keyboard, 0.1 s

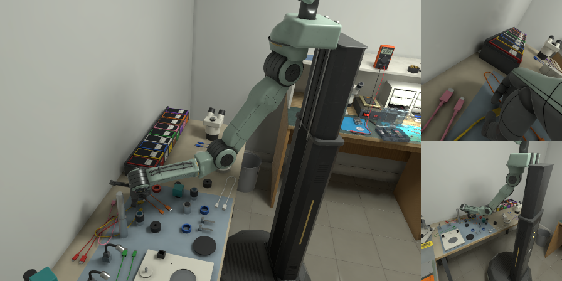R -267 970 1059, -17 98 2, 11 0 99, 8, tips 22 37 129, 24 75 131, 8 52 90, -13 48 80. Base. Camera 1745, 3 52 86, 100 -6 0

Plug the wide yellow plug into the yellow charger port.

> r3 s1 q6 x2 index 0 0 -1
